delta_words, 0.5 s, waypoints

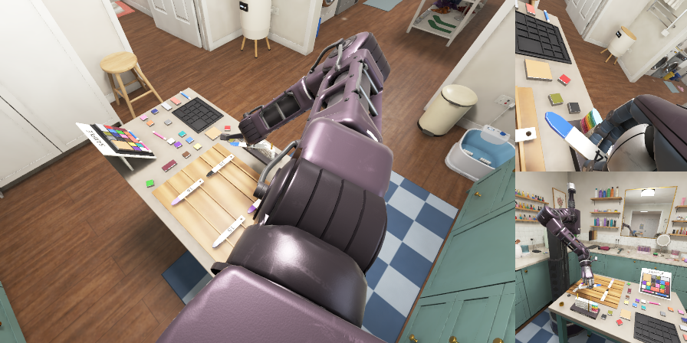R -28 594 512, -6 100 2, 4 -2 100, 14, tips 13 25 104, 19 52 105, 5 51 105, -8 35 48, -18 34 43. Base. Head -64 56. Camera 705, 0 83 56, 100 0 0

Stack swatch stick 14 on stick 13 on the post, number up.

R right 22 up 3 away 33 cw 22 close 14t501508498i500496498m501496498r500500500l500500500 B500500500 E500500
